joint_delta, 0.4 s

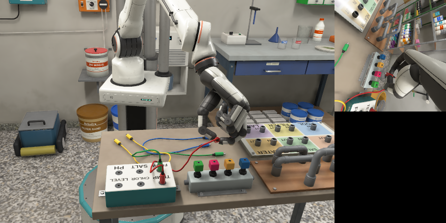R joints -31 28 90 5 28 -77, 688 371 143, 47 -23 -85, 20 97 -16, 0, tips 26 54 153, 26 81 156, 9 64 89, -15 61 80, -31 59 72. Torso joints 527. Base. Camera 1348 288 547, -90 -7 -43, -9 100 3

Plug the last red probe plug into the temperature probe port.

R474437649479240561501t501512494i504484491m500500500r500500500l501500500 B500500500
